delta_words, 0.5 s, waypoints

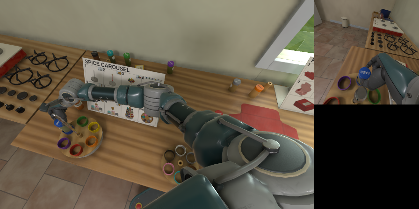R -444 597 290, -19 91 -38, -90 -1 43, 22, tips 14 21 124, 15 71 125, 6 45 63, -10 43 56, -22 42 51. Base. Head -29 57. Camera 743, 0 84 54, 100 0 0

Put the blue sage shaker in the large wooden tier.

R down 10 tipaway 0 close 16t502519496i503482496m500499500r500500500l501499501 B500500500
